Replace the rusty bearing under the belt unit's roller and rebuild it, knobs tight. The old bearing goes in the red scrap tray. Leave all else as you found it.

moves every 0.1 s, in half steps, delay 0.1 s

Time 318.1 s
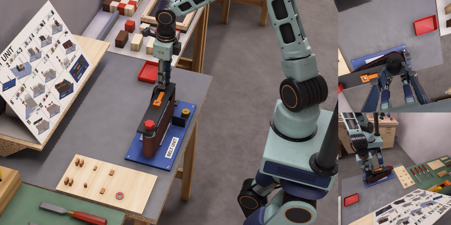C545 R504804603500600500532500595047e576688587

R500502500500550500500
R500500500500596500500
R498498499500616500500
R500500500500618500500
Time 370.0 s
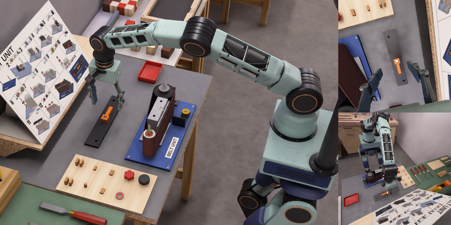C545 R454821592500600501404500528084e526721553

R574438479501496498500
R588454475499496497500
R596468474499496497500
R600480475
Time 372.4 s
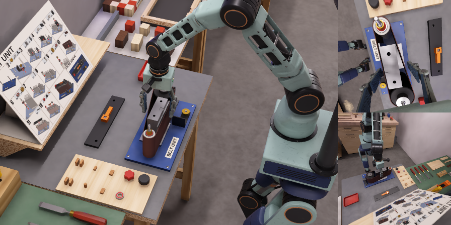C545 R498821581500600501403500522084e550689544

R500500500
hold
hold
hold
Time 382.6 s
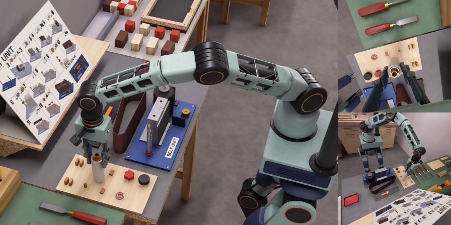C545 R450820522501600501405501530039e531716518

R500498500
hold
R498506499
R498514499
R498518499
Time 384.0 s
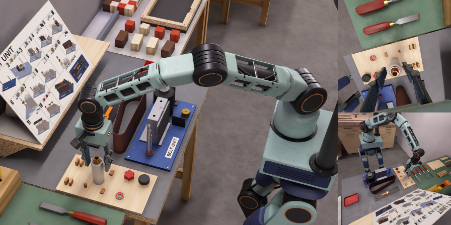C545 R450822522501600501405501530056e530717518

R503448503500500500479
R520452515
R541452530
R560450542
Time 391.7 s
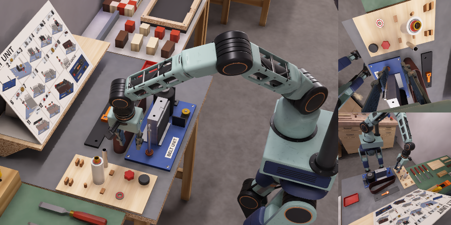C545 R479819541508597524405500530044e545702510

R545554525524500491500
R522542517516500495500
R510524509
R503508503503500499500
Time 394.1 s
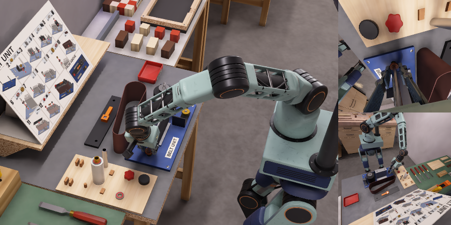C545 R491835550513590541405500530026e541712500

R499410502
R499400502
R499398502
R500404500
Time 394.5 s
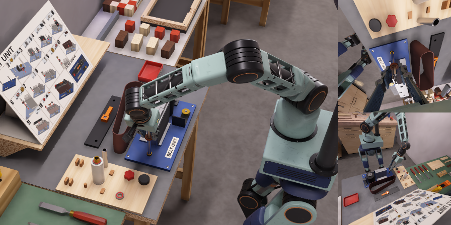C545 R491816550512591540405500530026e549701503

R501414503501498498500
R500436513501486498500
R499458529501474498500
R502480559502468501500
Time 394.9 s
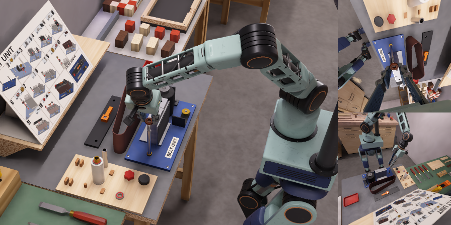C545 R491800552510591541403500523026e557692507

R505496590500464500500
R504508606500466500500
R501512608500468500500
R500516605502466501500
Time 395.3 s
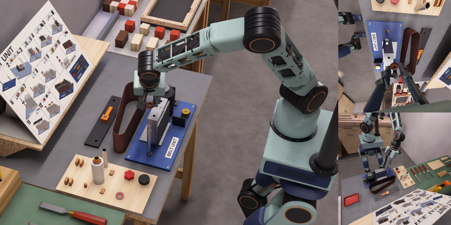C545 R491799571500591542400501498026e560686516

R502520606502464501500
R503522608499464502500
R501520608499464502500
R501516608500462500500
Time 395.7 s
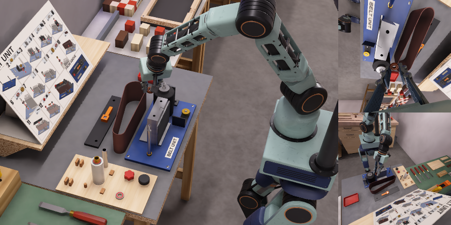C545 R491804594488591541404500472026e558685529

R503516610500462500500
R501516608499464502500
R502520606499464502500
R500520605499464502500
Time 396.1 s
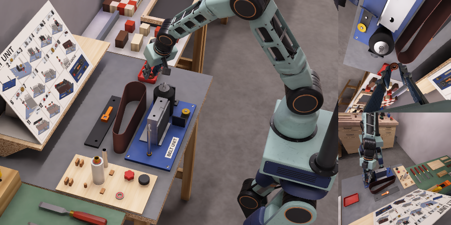C545 R491807617478591536415501447026e557684549

R498520606499464502500
R499522607499464502500
R502526606499464502500
R503536595501462503500
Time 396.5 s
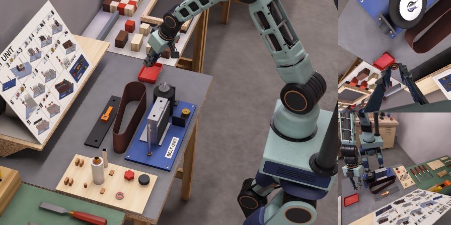C545 R490812640469591529433500426026e561689574

R503544583501462503500e537556608
R501558563499462502500
R498570546500462500500
R498568527500468500500
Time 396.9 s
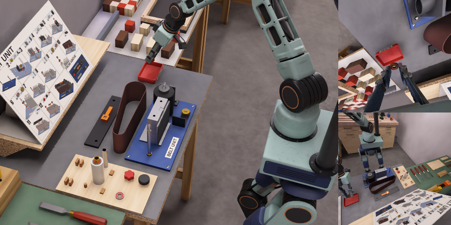C545 R490823656462591519456500410026e569701598

R497554510500476500500
R496532499499486502500
hold
R501502498500500500500
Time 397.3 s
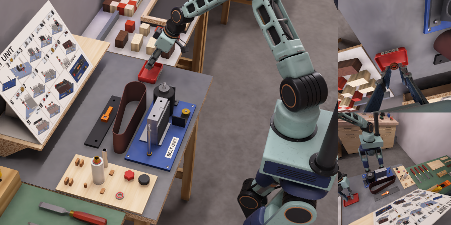C545 R490832659459590513470500405026e572712610

hold
R500502500
R502518501
R503540503
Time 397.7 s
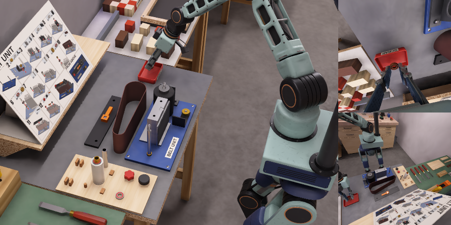C545 R490833659459590513470500405026e572712610

R503546503
R501536503502502501515
R502520501502502501513
R501508498500500500500
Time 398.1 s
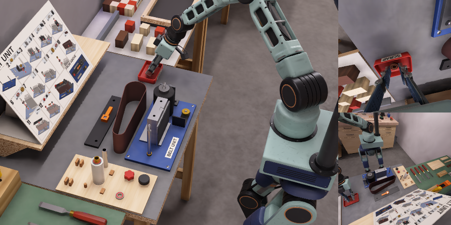C545 R490841659459590513469500405032e571717612

hold
R498500499
hold
R500500500
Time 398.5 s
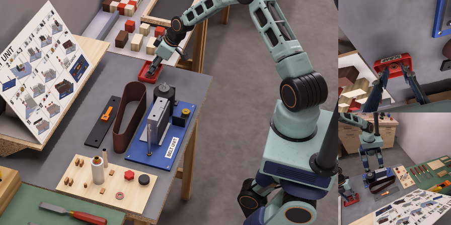C545 R490842659459590513469500405040e570718613

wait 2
R509476497
R519450493500502500506
R521422488500510500500
R513408479500520500500
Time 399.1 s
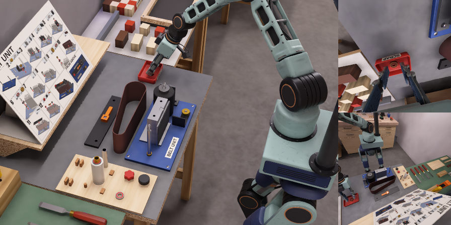C545 R492837658459590514469500405040e573713611

R503408459500528500500
R495418437499530497500
R489438415499530497500
R484458400500528500500
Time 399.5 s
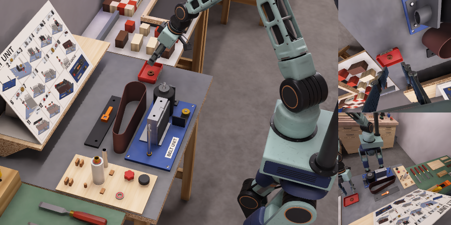C545 R494818650462590521452500412046e571696595

R482476391500526500500
R482486393499524497500
R478490392499524497500
R476492390501524498500
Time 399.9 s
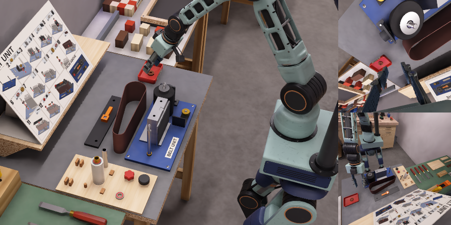C545 R491811628467590527436500423046e563686571

R475492389501524498500
R473494386500524500500
R473494386500522500500
R476494385501522498500
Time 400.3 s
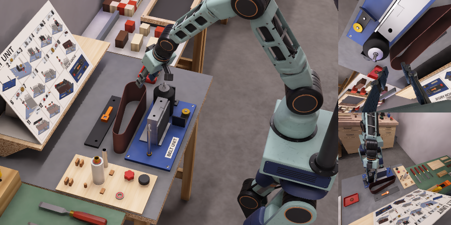C545 R486809604472590533423500436046e557684546

R475494389501524498500
R475494389500524500500
R476494392500522500500
R478492392500522500500
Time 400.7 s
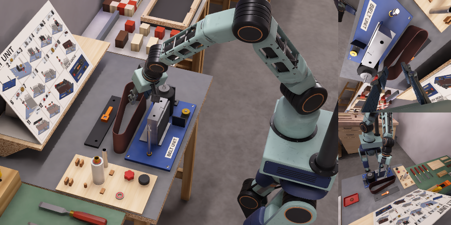C545 R481808580479590537413500451046e556687524

R475492389500524500500
R475492389500524500500
R475492389500524500500
R474492391498522499500
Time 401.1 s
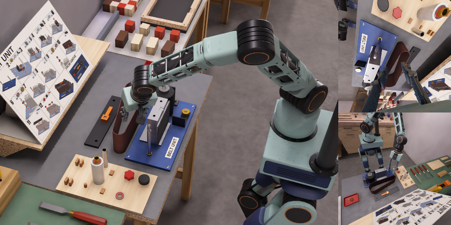C545 R477806557486590541406500467046e556692508

R475492393498522499500
R480492393500522500500
R478492390500524500500
R476496390500524500500
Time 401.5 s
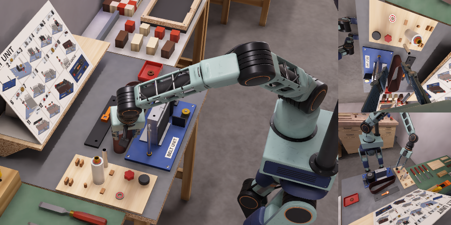C545 R472804533493590542401500484046e555700497

R478510392498526499500
R481530395498528499500
R485558415500530500500
R490584438500532500500
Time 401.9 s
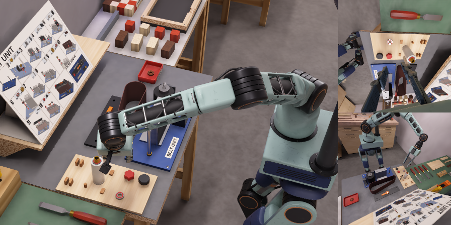C545 R468806509502590543400500504046e550713488

R495598469498530499500
R501600492497524501500
R503580505497518501500
R503554505499512502500
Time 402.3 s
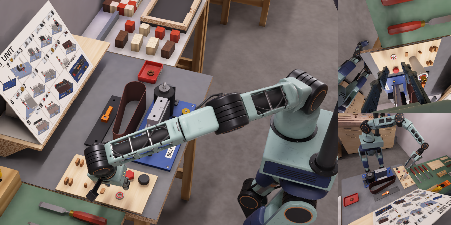C545 R467825501511590542403501525046e541731486

R501526504
hold
hold
hold
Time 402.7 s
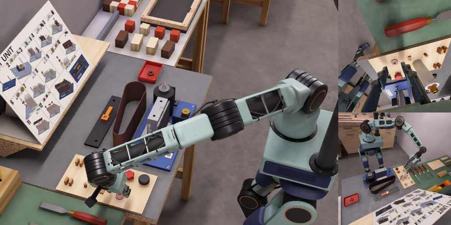C545 R468832502513590541405500530046e539736486

R500520506
R504538514
R505540516
R504530514
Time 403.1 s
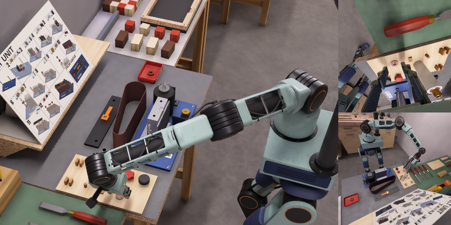C545 R468836503513590541405500530046e539737486

R503516509
hold
hold
R498500499500500500470
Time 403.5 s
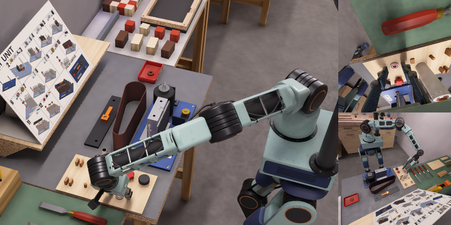C545 R469840505513590541405500530046e538738486

hold
R500500500
hold
hold
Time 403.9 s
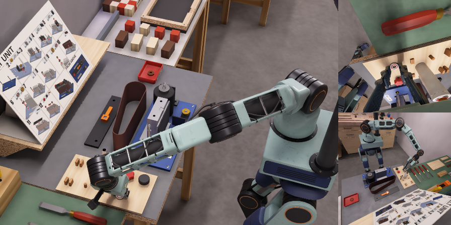C545 R469840505513590541405500530027e538738486

hold
hold
hold
R501476504
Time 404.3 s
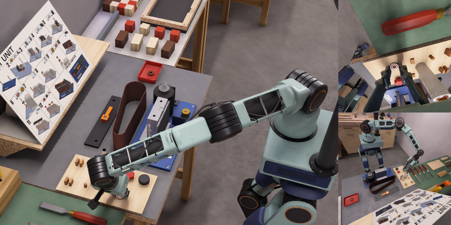C545 R469840505513590541405500530026e538738486

R505452512
R516434535
R528428557
R536426572
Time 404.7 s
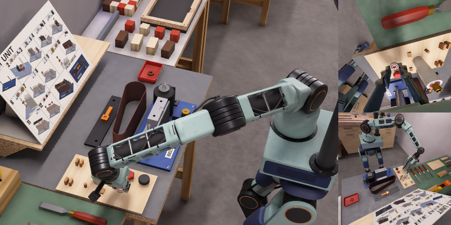C545 R470832508513590541405500530026e540731487

R541428576
R543430577
R543430577
R542432579e534440524
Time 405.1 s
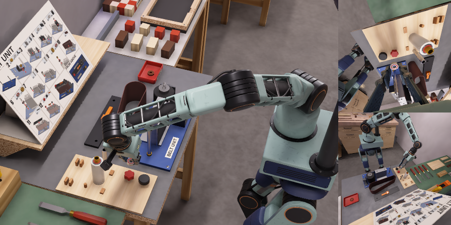C545 R478816525512591540405500530026e548712491

R542434580
R540442578
R536456570
R525482552
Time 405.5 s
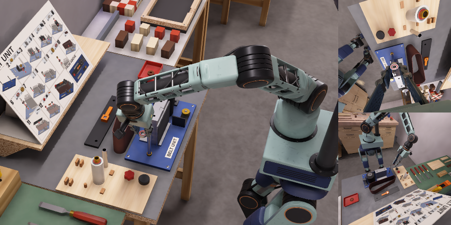C545 R487802542512591540405500530026e556699498

R516504530
R506510513
hold
hold
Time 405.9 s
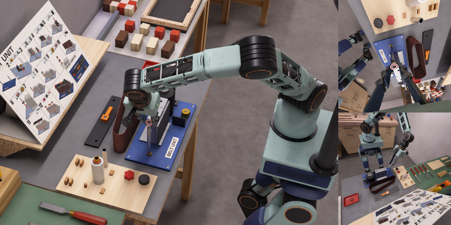C545 R491801550513590541405500530026e557696501

hold
R500512500
R501524503
R501530503
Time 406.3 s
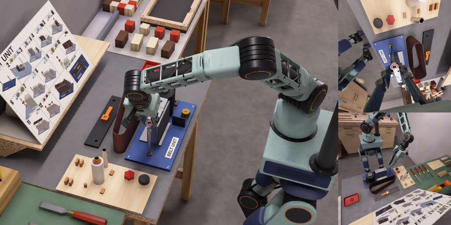C545 R491802550513590541405500530026e557696500

R501530503
R499528502
R500528500
R500534500
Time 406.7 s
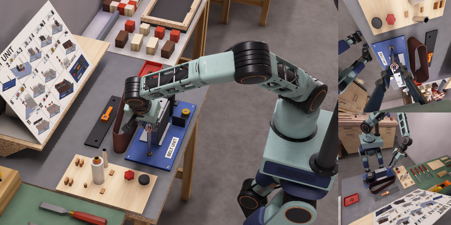C545 R491809550513590541405500530026e554699499

R499546502
R499556502
R502564501
R502568501
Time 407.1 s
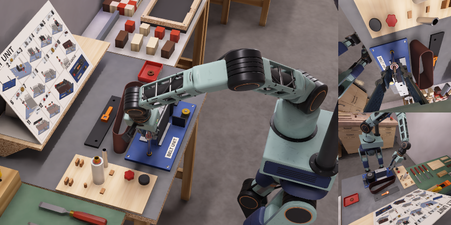C545 R491819550513590541405500530026e550704498

R499568502
R499560502
R502550501
R502536501
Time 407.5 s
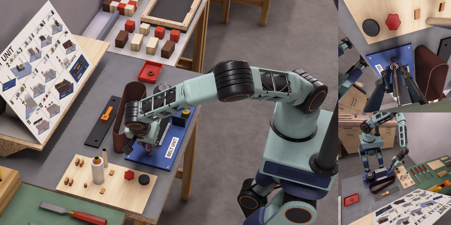C545 R491833550513590541405500530026e544712496

R502526501
R502514501
hold
hold
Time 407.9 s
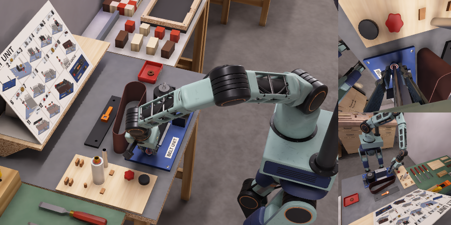C545 R491838550513590541405500530026e542715496

R500502500500500500519
hold
hold
hold
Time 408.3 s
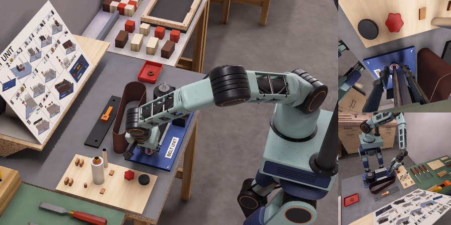C545 R491838550513590541405500530043e542715496

hold
hold
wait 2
R497478491
R494458479498500499500
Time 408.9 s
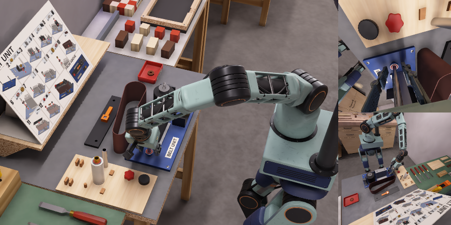C545 R491837550513590541405500530046e542715496

R487446462493500502500
R476444450486500504489
R454442447479500506500
R435446454472502508500
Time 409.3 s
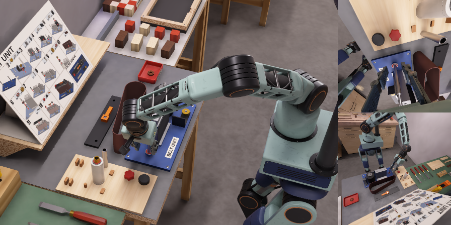C545 R487826541511593534405500530043e547708497

R414458473472502510500
R402468492472500508500
R400480504475500507500
R408488511479500508500
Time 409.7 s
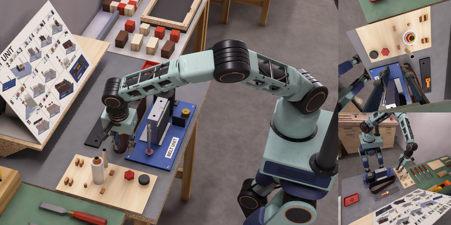C545 R468817536506599515405501530035e542706508

R432500510481500508500
R455510509481500508500
R477512505
hold
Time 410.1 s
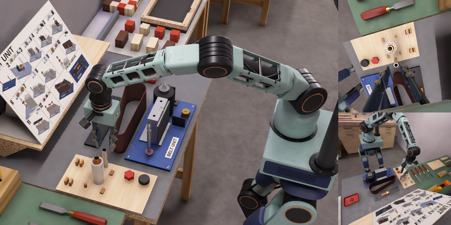C545 R455817538501600501405501531035e534711519

hold
hold
hold
hold
R498524499
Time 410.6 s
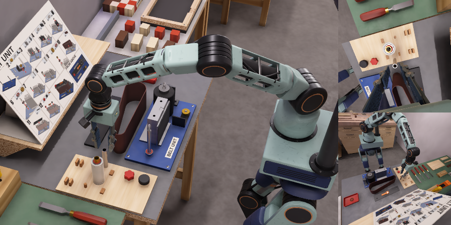C545 R455818537500600501405500530035e533711520

R496546499
R496552499
R500536500
R501518503
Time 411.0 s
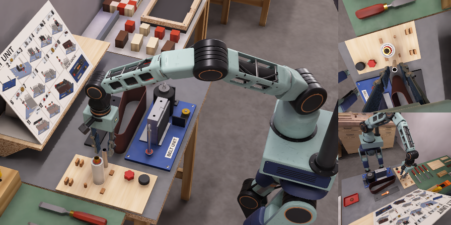C545 R454825537501600501405500530035e531715520

hold
R500500500
R500500500500500500473
hold
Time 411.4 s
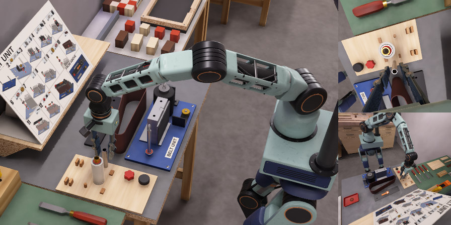C545 R455828537500600501405500530035e530716520

R500500500
hold
hold
hold
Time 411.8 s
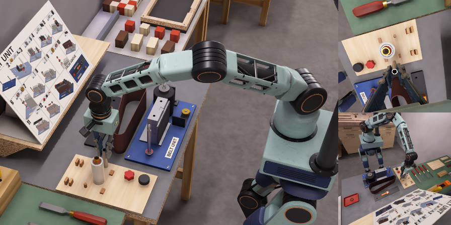C545 R455828537500600501405500530016e530716520

hold
hold
R500480500
R503456499
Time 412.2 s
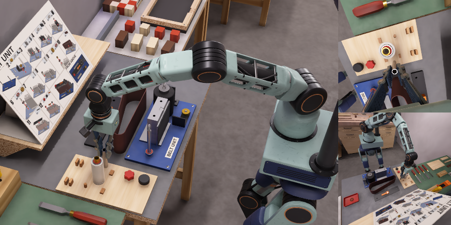C545 R455828537500600501405500530016e530716520

R511430504
R524416510
R539414515e544440499
R553420519e551438499
